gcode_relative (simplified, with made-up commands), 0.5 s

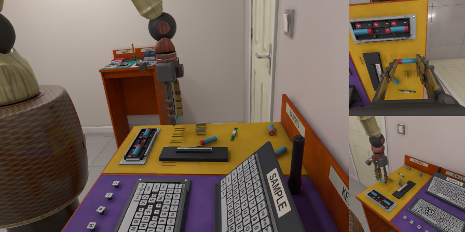R 511 -66 74, 2 -1 -100, 42 91 0, 55. Camera 346 -828 394, 20 90 -39, 96 -25 -11

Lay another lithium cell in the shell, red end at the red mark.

G91 G1 X-94.6 Y27.9 Z-5.1 A0.1 B-0.1 C0.9 S49.2
